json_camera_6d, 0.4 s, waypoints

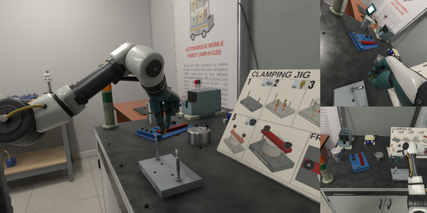R 11 59 662, 14 96 23, 31 -26 92, 2, tips 15 38 124, 25 55 126, 6 55 124, -10 43 56, -22 41 51. Base. Camera 282, -6 -98 -19
{"arm": {"position": [0.011, 0.059, 0.662], "rotation": [-0.941, 0.058, 0.334, 0.309, -0.259, 0.915], "gripper": 0.002, "thumb": [0.015, 0.038, 0.124], "index": [0.025, 0.055, 0.126], "middle": [0.006, 0.055, 0.124], "ring": [-0.010, 0.043, 0.056], "little": [-0.022, 0.041, 0.051]}, "base": [0.000, 0.000, 0.000]}

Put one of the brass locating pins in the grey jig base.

{"arm": {"position": [0.028, 0.103, 0.581], "rotation": [-0.975, 0.081, 0.204, 0.178, -0.257, 0.950], "gripper": 0.000, "thumb": [0.017, 0.051, 0.120], "index": [0.022, 0.046, 0.122], "middle": [0.006, 0.050, 0.122], "ring": [-0.010, 0.043, 0.056], "little": [-0.021, 0.041, 0.051]}, "base": [0.000, 0.000, 0.000]}
